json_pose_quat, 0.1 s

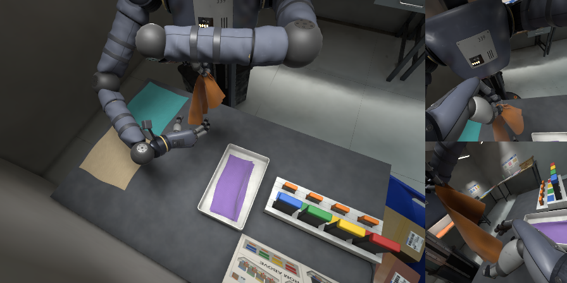R 364 -71 205, -92 17 -34, 18 98 0, 80, tips 15 -1 124, 23 94 125, 7 94 125, -10 40 66, -22 39 59. L 313 -18 393, 2 34 -94, 100 -6 0, 0, tips 16 -39 123, 24 -51 126, 5 -49 125, -10 -43 56, -22 -42 51. Base. Camera 820 72 891, -47 -9 -88, -7 100 -6
{"right": {"position": [0.364, -0.071, 0.205], "rotation": [0.571, -0.076, -0.816, -0.052], "gripper": 0.080, "thumb": [0.015, -0.001, 0.124], "index": [0.023, 0.094, 0.125], "middle": [0.007, 0.094, 0.125], "ring": [-0.010, 0.040, 0.066], "little": [-0.022, 0.039, 0.059]}, "left": {"position": [0.313, -0.018, 0.393], "rotation": [0.117, -0.716, -0.676, -0.126], "gripper": 0.000, "thumb": [0.016, -0.039, 0.123], "index": [0.024, -0.051, 0.126], "middle": [0.005, -0.049, 0.125], "ring": [-0.010, -0.043, 0.056], "little": [-0.022, -0.042, 0.051]}, "base": [0.000, 0.000, 0.000]}

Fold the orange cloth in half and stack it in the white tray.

{"right": {"position": [0.359, -0.069, 0.203], "rotation": [0.571, -0.073, -0.816, -0.050], "thumb": [0.015, 0.000, 0.124], "middle": [0.006, 0.094, 0.125], "ring": [-0.010, 0.040, 0.067], "little": [-0.021, 0.039, 0.059]}, "left": {"thumb": [0.017, -0.056, 0.117], "index": [0.021, -0.041, 0.122], "middle": [0.005, -0.041, 0.120], "ring": [-0.011, -0.044, 0.055], "little": [-0.021, -0.041, 0.051]}}
